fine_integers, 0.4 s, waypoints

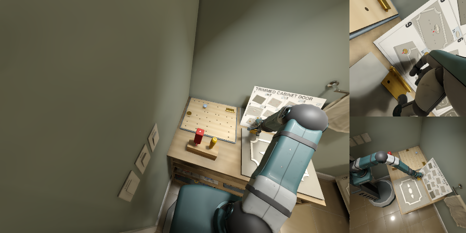R 667 -226 40, 0 -24 -97, 100 -5 1, 30, tips 16 16 107, 16 77 108, 6 45 68. Base. Camera 13 194 837, 60 18 -78, 28 -96 0
66733,-22609,3988,21443,20313,-2498,2963,1556,1631,10683,1626,7713,10796,614,4476,6823,0,0,0

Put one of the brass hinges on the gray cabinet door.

66727,-22595,4847,21449,20334,-2497,2961,1654,1632,10682,1661,7704,10807,613,4384,7379,10,0,8
